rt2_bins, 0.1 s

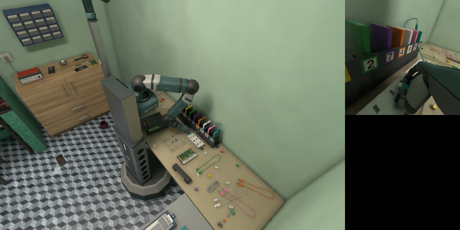R 319 -216 28, 48 9 -87, 20 -98 1, 3, tips 18 34 105, 18 59 107, 7 44 63. Base. Camera -452 -838 1249, 48 49 -73, 73 -69 1

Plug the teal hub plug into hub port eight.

0 129 128 128 130 114 119 255 128 128 128 127 129 129 128 128 128 128 128 128
